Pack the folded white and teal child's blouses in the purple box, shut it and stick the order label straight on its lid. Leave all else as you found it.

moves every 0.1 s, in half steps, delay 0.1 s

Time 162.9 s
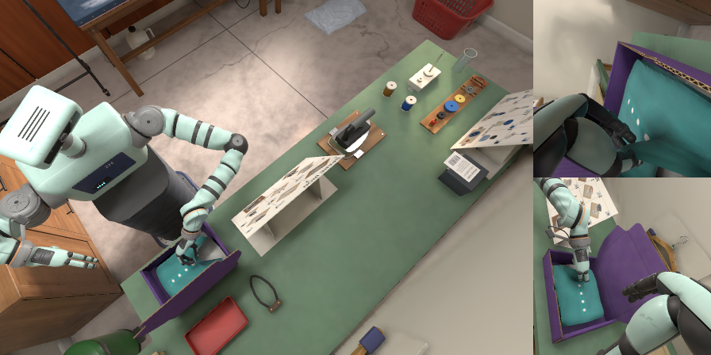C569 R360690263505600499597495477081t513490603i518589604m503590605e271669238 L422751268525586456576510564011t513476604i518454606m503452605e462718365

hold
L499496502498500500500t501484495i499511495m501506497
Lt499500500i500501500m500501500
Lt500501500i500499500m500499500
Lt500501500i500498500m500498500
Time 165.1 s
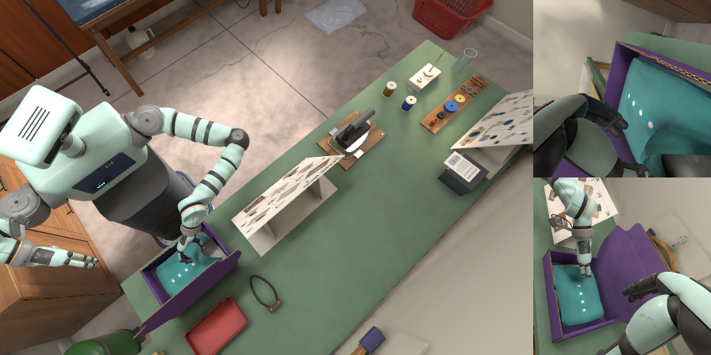C569 R360690263505600499597495477081t513490603i518589604m503590605e271669238 L426745272534586463577497564045t512490605i517432605m503432606e464709365

L513496513524500472500
L514494515522500472500
L514486517521498475500
L511470514514498482500
L508446508503500497500
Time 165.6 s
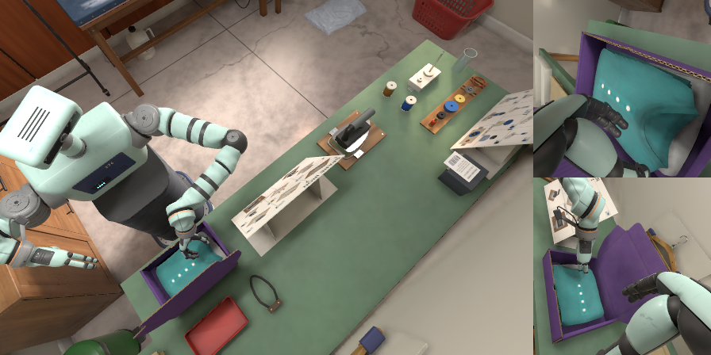C569 R360690263505600499597495477081t513490603i518589604m503590605e271669238 L431743276556581481572464560045t512490605i517432605m503432606e463698357

L503436505495500505500
L503444505496500507500
L501464504497500505500
L500484502
hold
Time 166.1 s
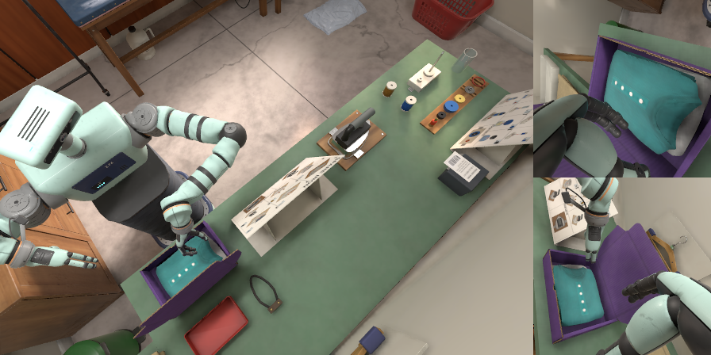C569 R360690263505600499597495477081t513490603i518589604m503590605e271669238 L432730277555581481572465560045t512490605i517432605m503432606e464690359

hold
hold
B496501498
B487504492
B479507487
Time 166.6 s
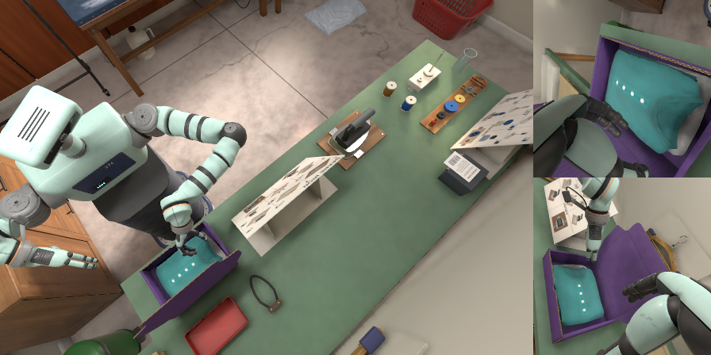C569 R360690263505600499597495477081t513490603i518589604m503590605e270669239 L432730277555581481572466560045t512490605i517432605m503432606e464690360

B479507488
B489504493
hold
hold
hold
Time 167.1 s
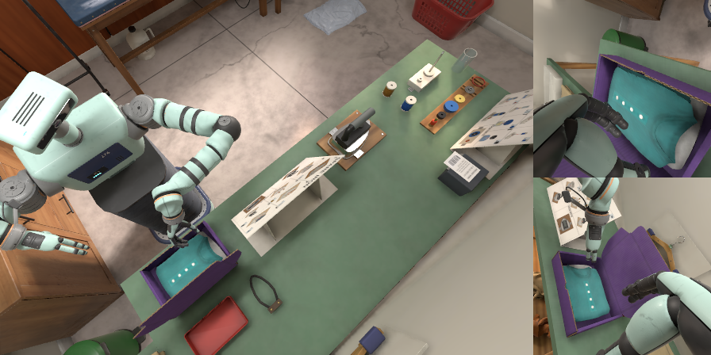C569 R352689272506600498596494474081t513490603i518589604m503590605e264669248 L426729283554581478574466558045t512490605i517432605m503432606e461690363

hold
hold
hold
hold
hold
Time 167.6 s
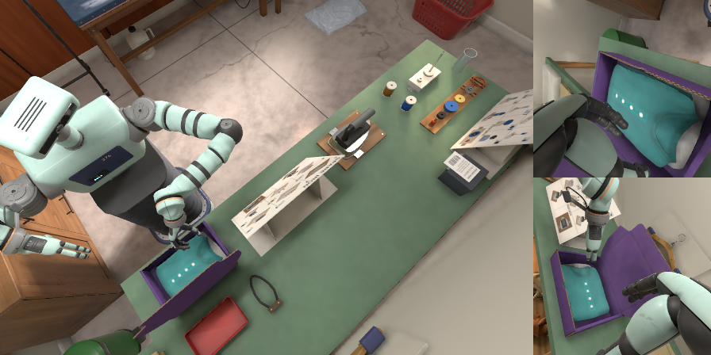C569 R353689270506600498596494474081t513490603i518589604m503590605e263669248 L426730282554581479574466558045t512490605i517432605m503432606e461690363

hold
R518494496500504498500t500502501i500498501m500497500 L506490501498502500500t500502500i500498500m501497500
R539490491497510497500t500508501i500492501m500492500 L513480501497506503500t500507500i500493500m501492500
R564488483497514497500t500511501i500489501m500488500 L520472497493510506500
R585488476497518495500t500512500i500488500m500488500 L529466493492512508500
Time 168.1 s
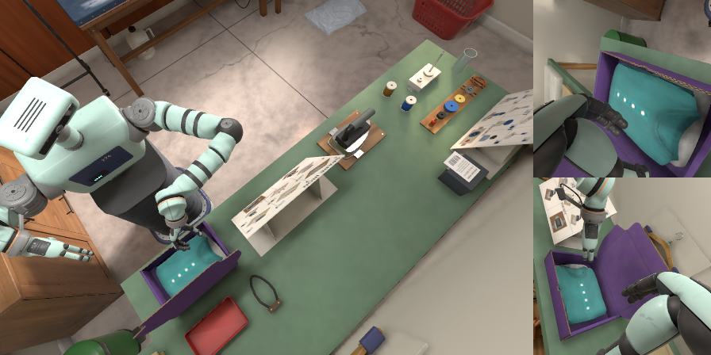C569 R358689268506600498595493471081t513493604i518586605m503586605e269669245 L428728281553582477576467556050t512492605i517429605m504429606e461690364

R596488471494522493500t500512500i500489500m500488500 L535462492492514508500
R597486469494522493500t500512500i500489500m500488500 L537456493490516509500
R598484470494522493500t500514500i500488500m500488500 L537454499490518509500
R598484470494524491500t500513500i500488500m500488500 L536454506489518507500
R598484470494524491500t500511500i500488500m500488500 L536456514489518507500
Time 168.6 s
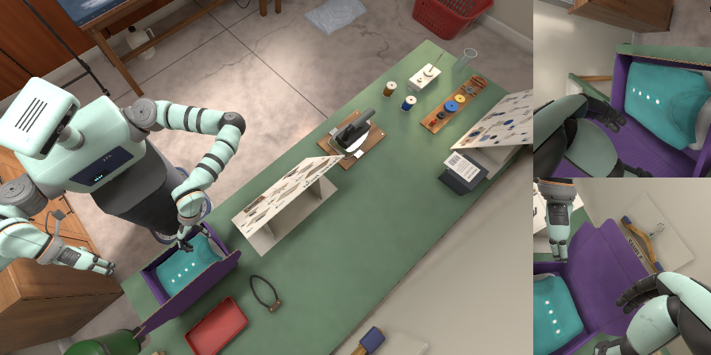C569 R383686259509599494588489453043t513512605i518567606m503567605e296668239 L437718278542583463585478547060t512497605i517425605m504424606e463690370

R595484469494522491500t500509500i500494500m500495500 L538458520489518507500
R595486469494522491500t500503500i500495500m500495500 L536460522489518507500
R597486469494522491500t500499500i500498500m500499500 L537464524489518505500
R597486469494522491500t501507498i500493498m500496499 L537468524489518505500
R595488467494522491500t500502500i500499500m500498500 L538472522489518505500
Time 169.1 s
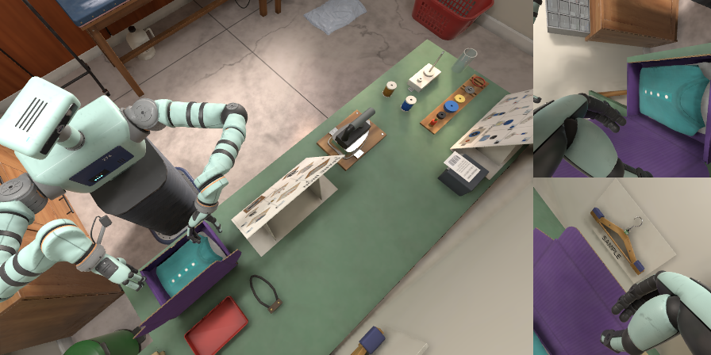C569 R411683251513598488575482436021t513522605i518555606m503556605e321666243 L447707283529580448594488533060t512497605i517425605m504424606e464690379

R585498469494520491500t500506499i500496499m500498499 L540476519489518505500
R572510473494516493500t501512496i500492497m500495498 L539480515489518505500
R544526479495510495500t500498500i500502500m500501500 L538484512489516505500
R519538485m500502501 L535486510490514502500
R505540488i500506502 L524488507492512502500
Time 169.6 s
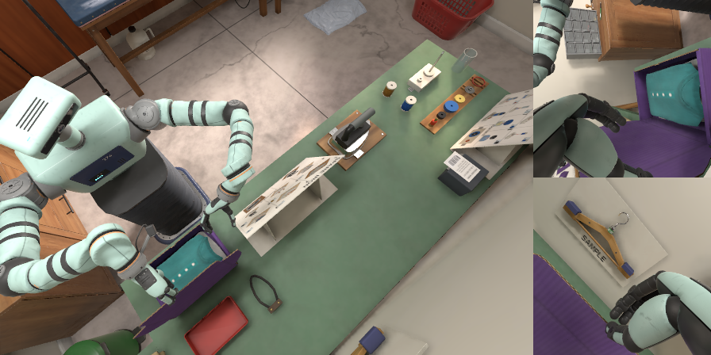C569 R432685243514597482563477426005t514532602i518548603m504552604e340668251 L458702287515575436598495517060t512497605i517425605m504424606e464693383

R502532493 L514490505494508501500
R499518496 L507494502
hold
L497498503500500500500
hold
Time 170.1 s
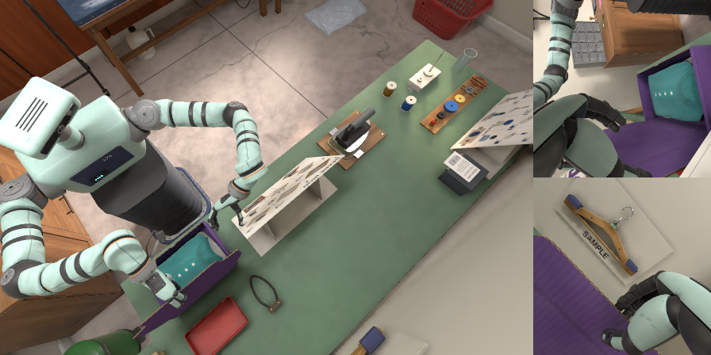C569 R434692241515597481563476426017t513524604i518554605m503554605e340672250 L463700288510572432599497511060t512497605i517425605m504424606e464694383

hold
L498496499
hold
R494496499
hold
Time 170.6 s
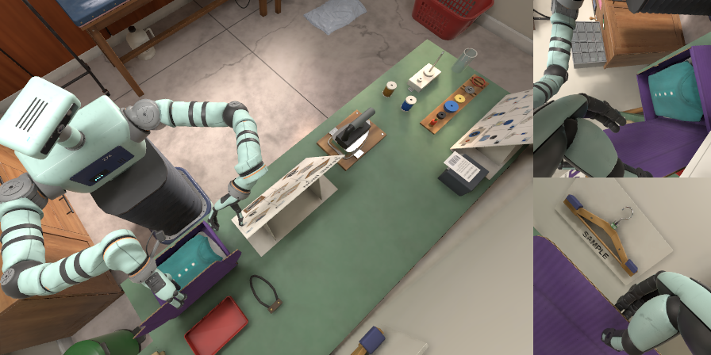C569 R434692241515597481563476426017t513524604i518554605m503554605e340672250 L463700288509572432599498511060t512497605i517425605m504424606e464694383

hold
hold
Rt500504500i500495500m500495500
hold
Ri500495500m500495500
Rt500503500i500495500m500495500
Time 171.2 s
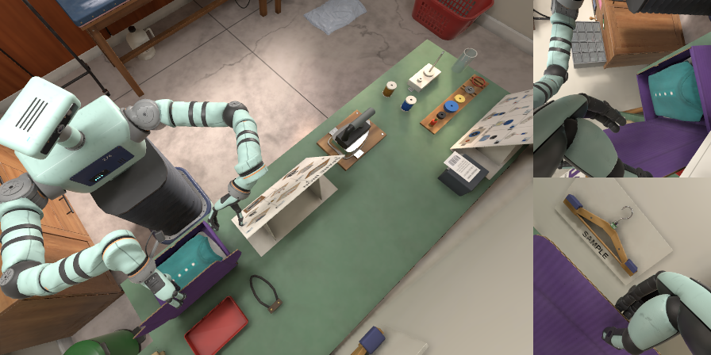C569 R433692241515597481563476426011t513527604i518551605m503551605e340672250 L463700288509572432599498511060t512497605i517425605m504424606e464694383

Rt500503500i500495500m500495500
Ri500494500m500495500
Rt499503501i500495500m500495500
Rt499503501
R491498506495502495500t500504498i499495498m500498499
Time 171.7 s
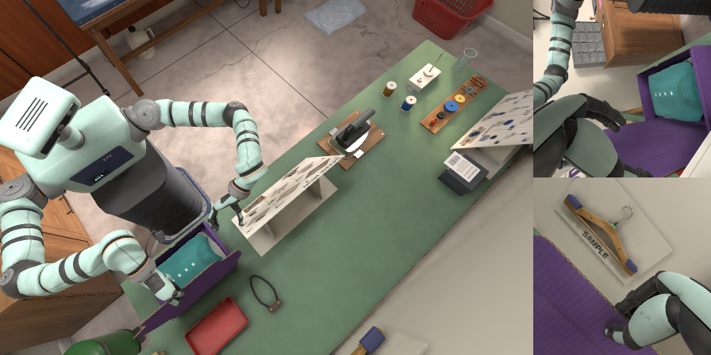C569 R433692241515597481563476426001t513530604i518544606m503544606e340672250 L463700288509572432599498511060t512497605i517425605m504424606e464694383

R485502514484502485500t502517493i499488495m500495497
R480506519476500479500t504527485i498481490m501491494
R476506522474500477500t504529484i497480489m501490494
R477508524472500478500t504529485i496479489m501490494
R479510524472500478500t504528485
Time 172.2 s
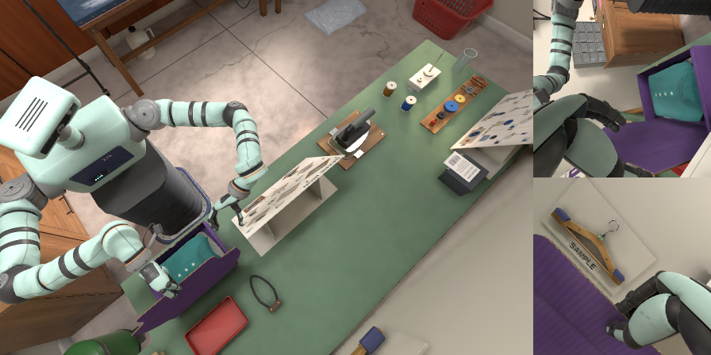C569 R430693244528590466557456431000t513533603i518542605m505543605e335674246 L463700288509572432599498511060t512497605i517425605m504424606e464694383

R480514521474500477500
R482516519472500478500i497478488
R482520519472500478500
R482524519472500478500
R482530519473500480500 L498498499
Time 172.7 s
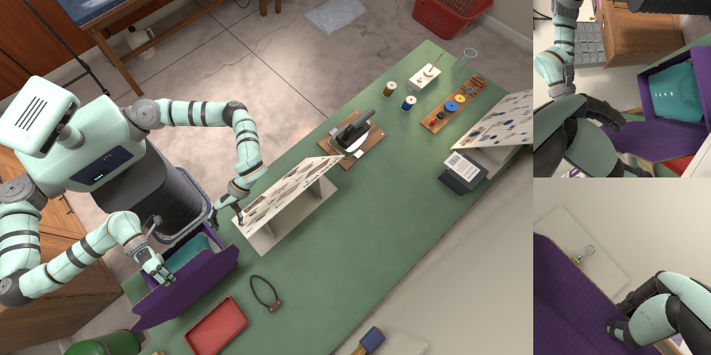C569 R426694250546570445545428446000t513533603i518543606m504543605e333680244 L463700289509572431599497511060t512497605i517425605m504424606e464694383

R482534519475500479500
R485540516477500481500e508544500
R488544511480500484500e509542502
R492544508483500488500e509542504
R493544506487502491500e507540504
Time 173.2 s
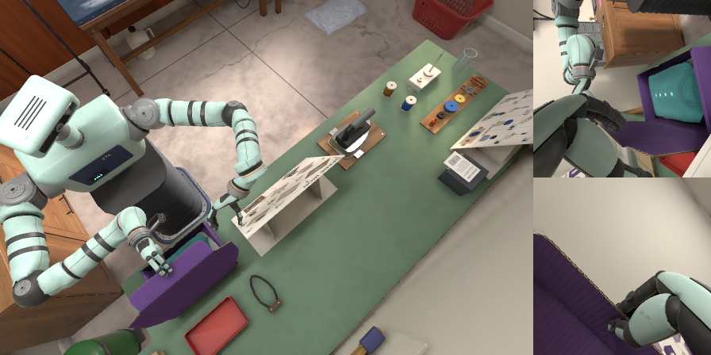C569 R421699256558545432529411465000t513535603i518544606m504544605e334691243 L462700289510572431599497511060t512497605i517425605m504424606e464694382

R495534503492500494500
hold
R501514496
hold
hold
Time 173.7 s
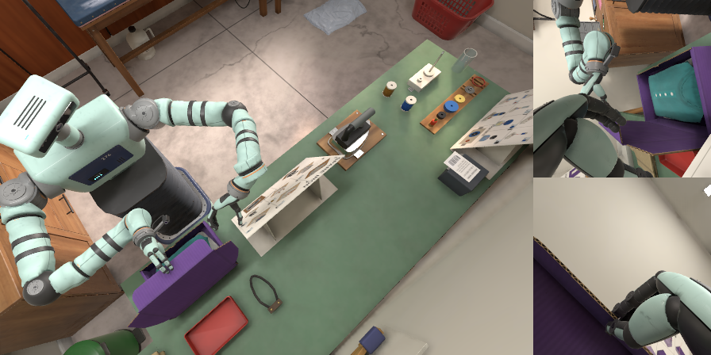C569 R419704257560535429523406473000t513533604i518544606m504545605e335696244 L462700289510572431599497511060t512497605i517425605m504424606e464694382

hold
Rt501515494i498488495m500494497
Rt500501500i500499500m500499500
Rt500499500i501501500m500501500
Rt501499500i501501500m500501500
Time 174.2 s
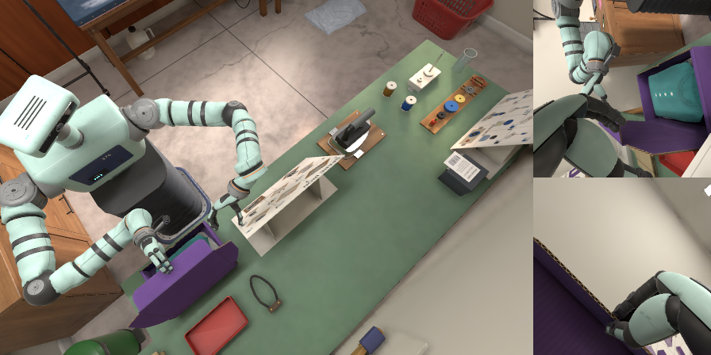C569 R420704257560536429523407473001t513532604i516545606m504546605e335696244 L462700289509572431599497511060t512497605i517425605m504424606e464694382

Rt500498500i500501500m500500499
Rt500497500i500500499m500500499
Rt500491500i500509499m500506499
Rt500490500i500511497m500510498
Rt500493500i500510496m500509498
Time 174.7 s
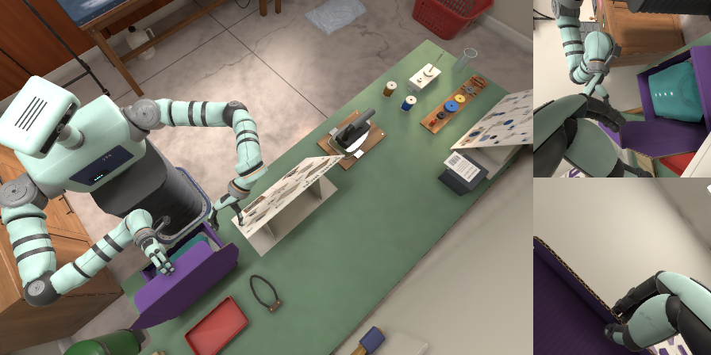C569 R420705257560537429524407472012t513528604i518553607m503552606e335696244 L463700288509572432599497511060t512497605i517425605m504424606e464694383

hold
hold
Ri500498500m500498500
Ri500497500m500497500
Ri500496501m500495501
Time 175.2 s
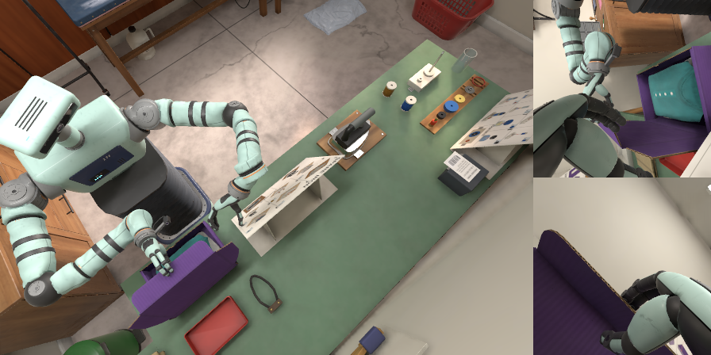C569 R420706257560537429524407472029t513521604i518563603m503563604e335697244 L463700288509572432599498511060t512497605i517425605m504424606e464694383

Ri499495501m500495500
Ri499494501m500494500
Ri500494501m500494500
Ri500494500m500494499
Rm501494499
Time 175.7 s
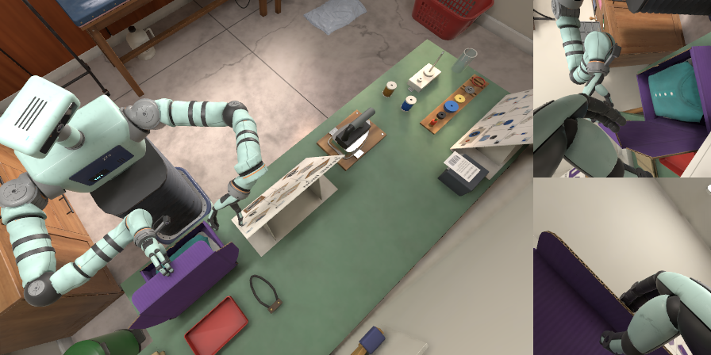C569 R420705257560537429524407472026t513521604i517560605m503560606e335696244 L463700289509572432599497511060t512497605i517425605m504424606e464694383

Ri500495499
R496506501i500495499
R491512506503502503500
R492518508505502505500m500496499
R495522505505500505500
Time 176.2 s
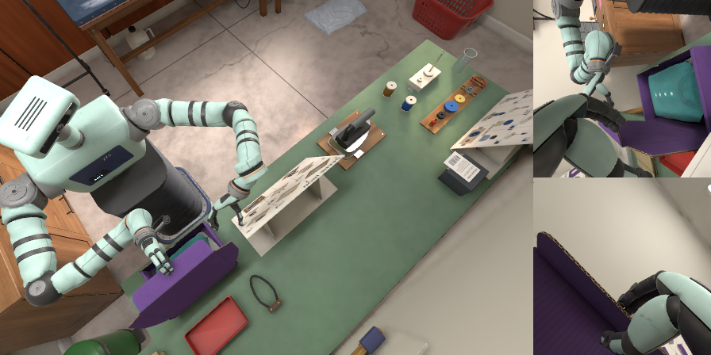C569 R419706257560538429524407471024t513521604i518558605m504558605e335698244 L463700288509572432599497511060t512497605i517425605m504424606e464694383

R498526499m499496499
R501526496
R498514499
R486492510m500494499e500500500
R476472522i500497500e500498500
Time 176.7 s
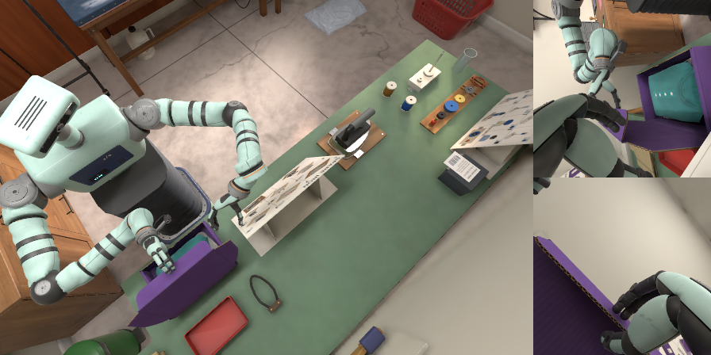C569 R419711259559540430526408470024t513521604i518557605m503559606e335702244 L463700289509572432599498511060t512497605i517425605m504424606e464694383

R471458532e502504501
R469456534i500498500e505510503
R473464531i500499500m500498499e505512505
R480474521i500502500m500501500
Ri500503500m500503500
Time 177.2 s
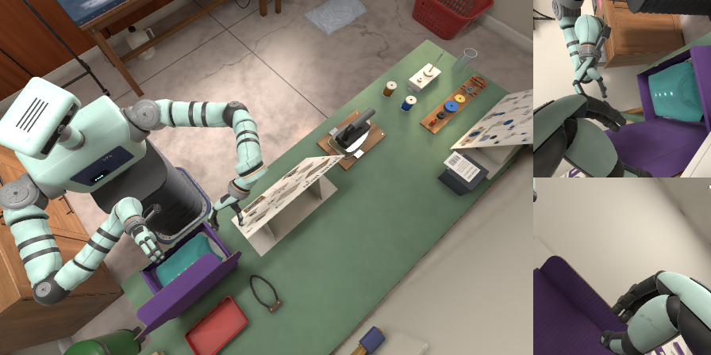C569 R412702266559541430527409469020t513521604i518554605m503554605e335703244 L463700288509572432599498511060t512497605i517425605m504424606e464694383

Rm500504501
hold
hold
R486478495503500505500t500494500i500506500m500506500 L496496499
R477458489509500512500t500488501i500512500m500512500
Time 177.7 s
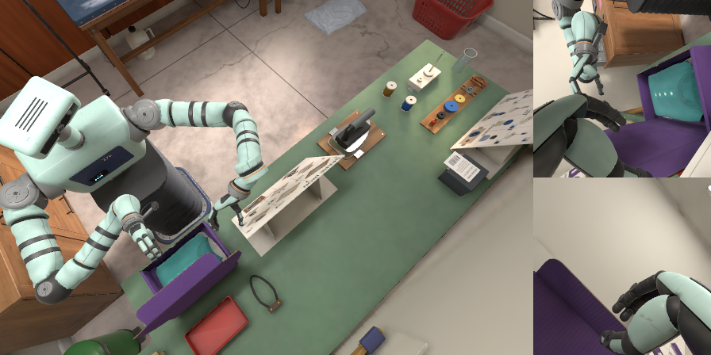C569 R411701267559541430526409469023t513521604i518557605m503557605e335704245 L463700288509572432599498511060t512497605i517425605m504424606e464694383

R465438482513500520500t500484501i500516500m500516500e473458482 L495496497
R457422475516500525500t500487500i500513500m500513500e464440478 L495496495
R453416468517496529500 L495494495502500500500
R454420464513490530500 L497494495
R457436459507482527500 L494496493
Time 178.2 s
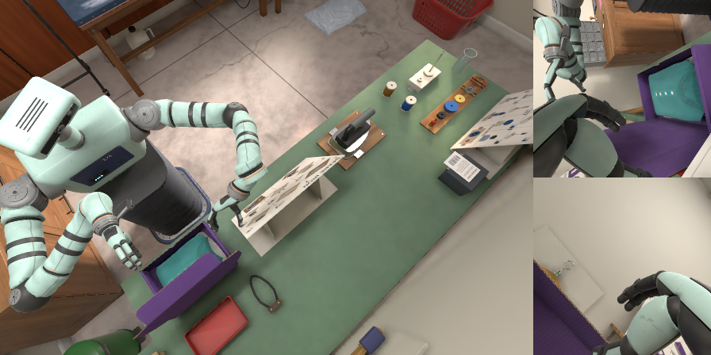C569 R402685261549560437544420459058t513505605i518575605m503575605e326692240 L462700287509573432599497511060t512497605i517425605m504424606e464694381

R464452453502476524500 L494496493500500502500
R472466451496472519500 L496494493
R478476452492470516500 L496494493502500500500
R483486453489468513500 L496494493502500500500
R485492454488468511500 L496494491
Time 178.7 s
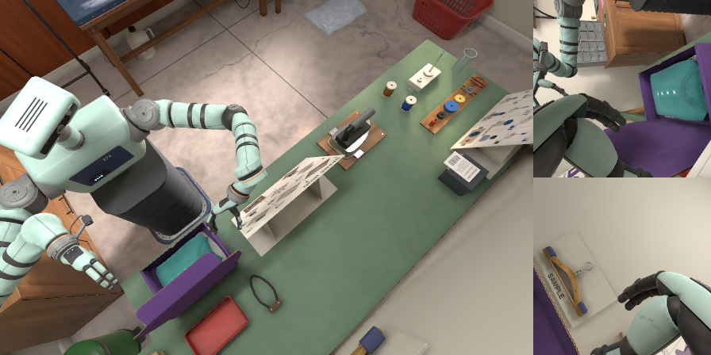C569 R394673249547571448569433472060t513504604i518576605m503576605e301683235 L462699285509574433599498511060t512497605i517425605m504424606e464694379

R487498456488468509500 L494494491500500502500
R490500457490466509500 L496494491
R492502457488466509500 L495494489502500501500
R492502457487466507500 L495494489
R491502461487468507500 L495494489
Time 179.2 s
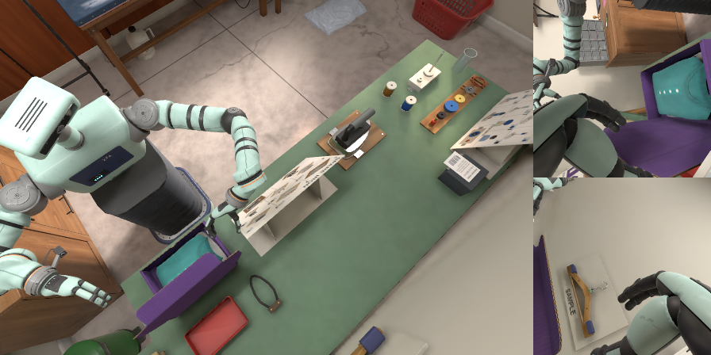C569 R391673237556570456579439503060t513503604i518576605m503576605e284687236 L461699282508575434599499511060t512497605i517425605m504424606e464693375

R491502463485468506500 L495492489502500500500
R494508466485468506500 L495492489502500501500
R495512468483470506500 L495494489
R495514472481470507500 L496494491
R497516478481470507500 L496494491500500502500
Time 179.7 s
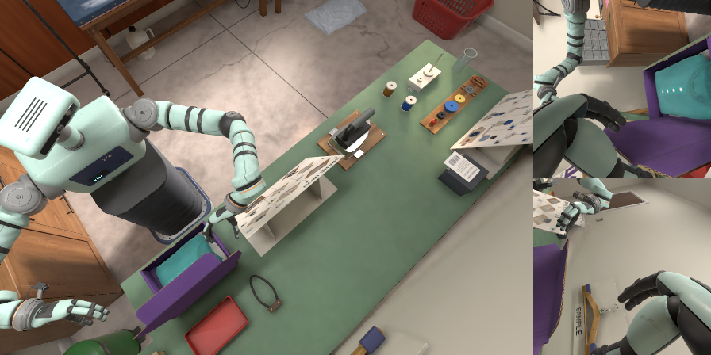C569 R390675226563569465577447535060t513503604i518576605m503576605e280690237 L460698278507576435599500511060t512497605i517425605m504424606e463692371

R496518482481470507500 L496494491
R497524486479470505500 L498496492502500500500
R500526490478470503500 L498498492502500500500
R500526492478470503500 L496498493
R499528496478472503500 L497500495
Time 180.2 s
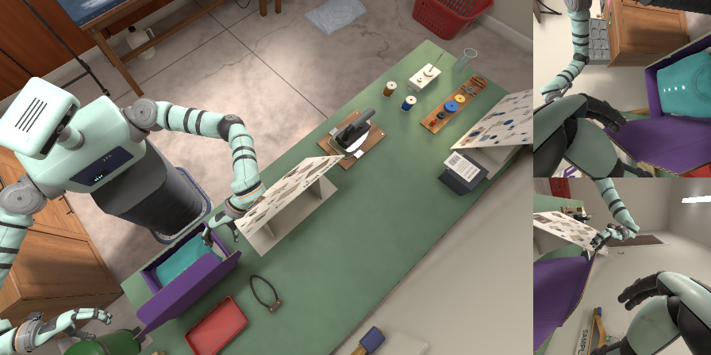C569 R390682221570566471565460564060t513503604i518576605m503576605e286698236 L460697275506577436599501510060t512497605i517425605m504424606e462691367

R500532498476474504500 L499502496
R500532498476474504500 L500502498
R500532500476472504500 L500502498
R500534500476472502500 L500502498
R502534500478474501500 L498502499
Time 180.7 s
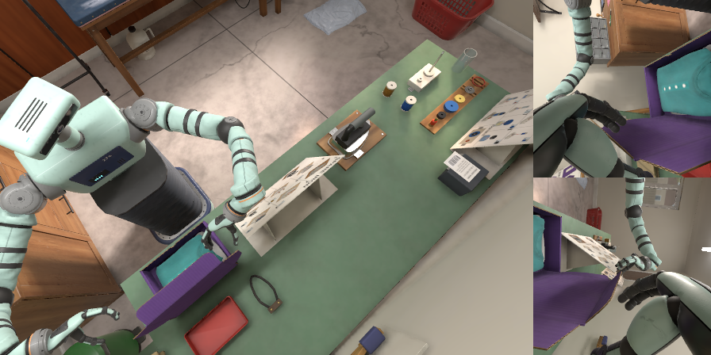C569 R390691220575562477545478587060t513503604i518576605m503576605e292704235 L460698274506577436599501510060t512497605i517425605m504424606e462691365

R502534500478474503500
R502532500478476503500 L498500500
R510528500484482502500
R518522498492490502500 L498500500
R512512499496498501500
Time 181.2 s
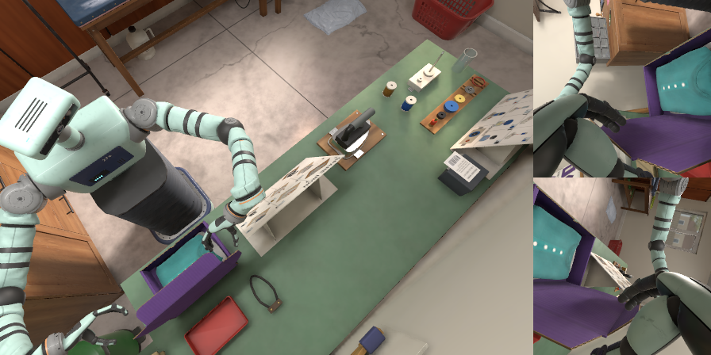C569 R392701219579559483524496597060t513503604i518576605m503576605e298707235 L460699273506577436599501511060t512497605i517425605m504424606e462692365

hold
R499496502
hold
L499496502
hold
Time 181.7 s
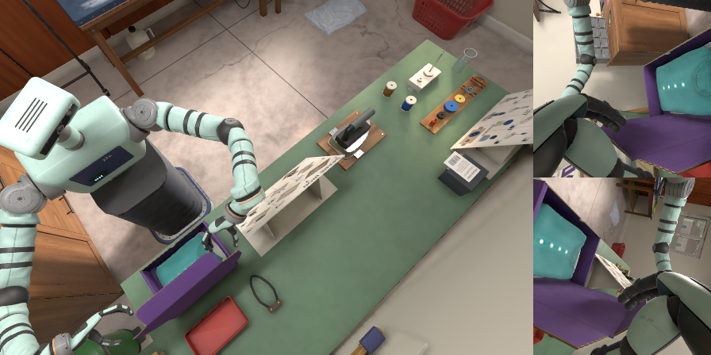C569 R393702219579559483523498597060t513503604i518576605m503576605e300707235 L460699273506577436599501510060t512497605i517425605m504424606e462692365

R501498504
hold
hold
R499496502
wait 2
R514508499 L500512490
R532522495 L501530477
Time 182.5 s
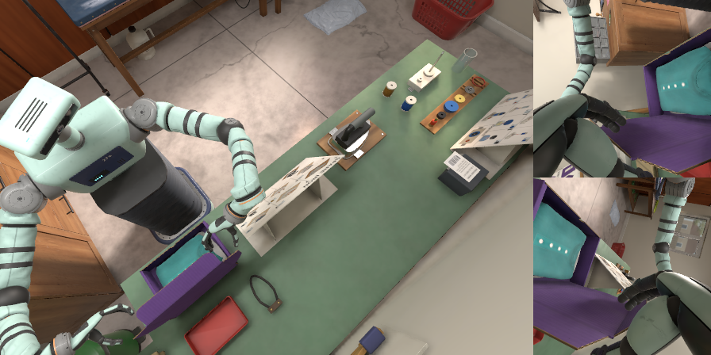C569 R394702219579559483523498597060t513503604i518576605m503576605e300708235 L460699273506577436599501510060t512497605i517425605m504424606e462692365

R541530492 L505540468
R545532491498500500500 L504542466
R540528495498506499500 L499536471498492500500e492516477
R531520501498514499500 L497526478498484500500e496512493
R516508506498526500500 L494512491498476499500e504510509
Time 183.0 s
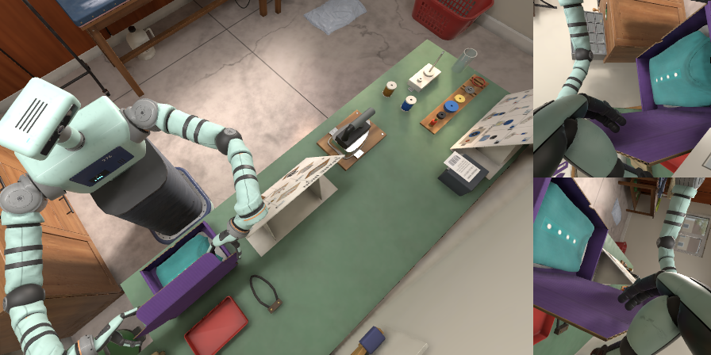C569 R405711217579559482524498597060t513503604i518576605m503576605e309711237 L461710264507577436599502512060t512497605i517425605m504424606e459697358

R502498510498534500500 L492502500495468497500e510510533
R495496512498536500500 L489498507491464496500
R495498514500538500500m500499500 L490498509488464495500t501499500
R497498515500538498500 L487500507488466495500t502499500m498501500
R497498515500538500500 L487500507488466493500
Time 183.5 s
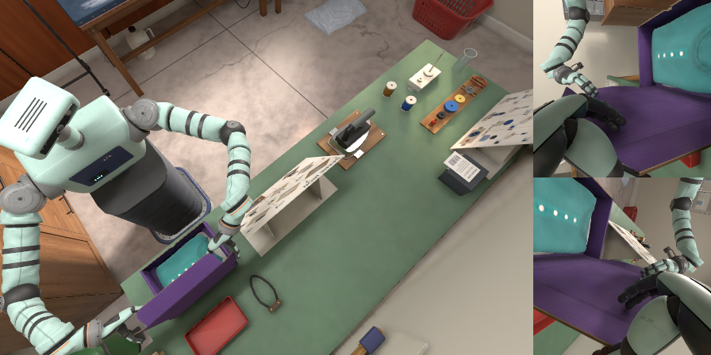C569 R406712218569559458552500586062t511502604i518576605m504577605e303713237 L460712263528573437591500540061t510498604i517425605m505423605e462698368

R498498517500538500500m499498500 L485500506488466493500t504499500
R501498520500538500500t503502501 L482500504486466491500t505498501m497502500
R504498524500538500500t504502501 L478500501487466491500t506498501
R508498527500536500500m499499501 L473500498490466492500t507497501
R515498529500532500500t504503501m498501501 L469500491492470494500
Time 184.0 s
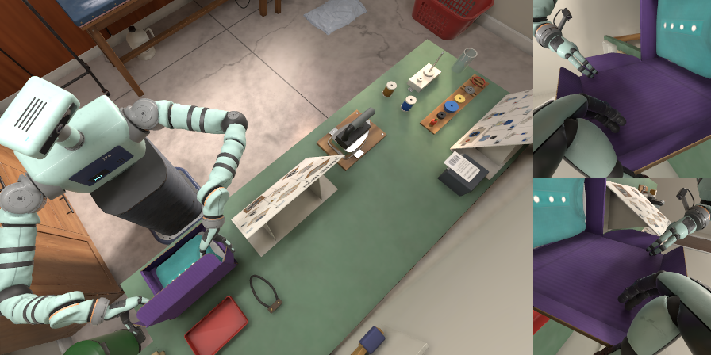C569 R406712222550559437578500563060t511502604i518576605m504574605e299711236 L456712265552563442575499566061t509499604i517425605m504426605e464696375

R520498530500526500500t504503501 L468500487495474497500t507497501
R523498529500516500500m499503501 L469500483498484499500t507496500m499498500
R525498527t503504500m499504500 L471500480m500497500
R524500523500498500500m500504500 L475500479500502500500
R521498518500494500500t501503500i500498500m500499500 L479498482500506500500t503496501
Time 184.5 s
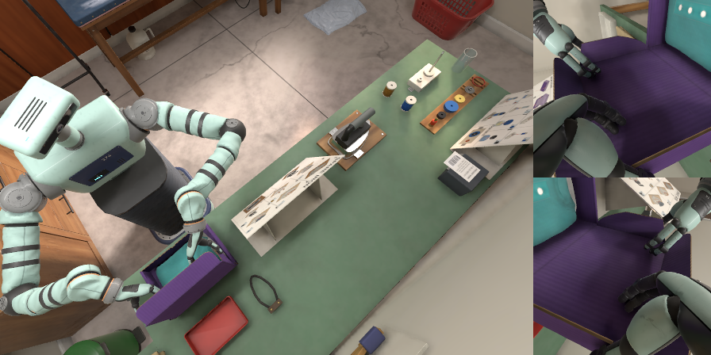C569 R410712229538559429588500547060t513502605i518576605m503573606e307710237 L448712261564559450562500579060t514498604i517425605m502426605e462698367

R513496511t500508500i500495500m501495499 L487498489m501498500
R503496505t500513501i500493500m501494499 L496498499t502493501m501499500
R486496495500502500500t500504500i500502500m500503500 L507498513500496500500t502491501m501500500
R471494489500504500500t500503500 L518494524500494500500t502491501
R457482492498498500500 L518484539500502500500t501492500
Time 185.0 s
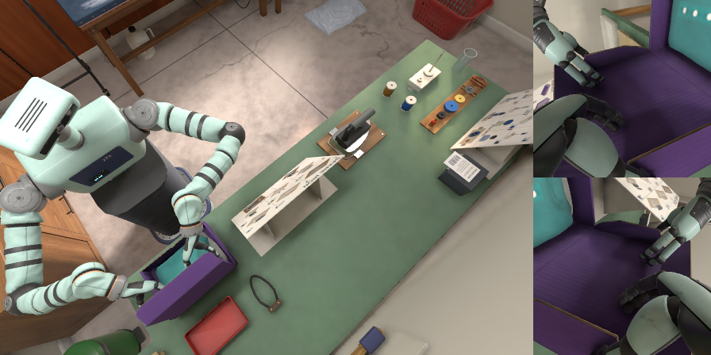C569 R412712231539559429588500548055t513503605i518571605m503571605e309711237 L446712260563559449563500578062t515499605i517425605m503424605e462698366

R450468504500490500500m500502500 L508472550500510502500t500494500
R451460518506496501500 L492460551501504504500t499497500
R453458526512506499500 L483456547500496508500t498499500
R456466513518512498500 L494464543500488518500t498501500
R460476495524518496500t500499500 L511476538502482524500t498504499
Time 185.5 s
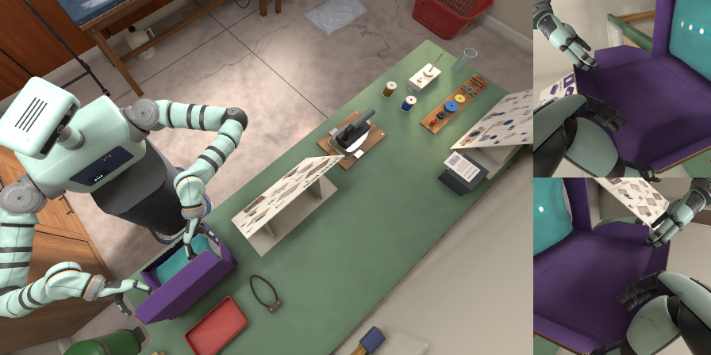C569 R400704233540561432587497549059t513504604i518575605m503576605e298705235 L447705272560560448564503577055t515492605i517425605m503424605e464692377

R464480486528520495500 L521480534502480526500t498505499
R467482483528520495500 L522482530500480527500t499504500
R472486478528520495500 L522486524500480527500
R481490474528520495500 L524488515500480527500
R493496471528522495500 L527494502500480527500
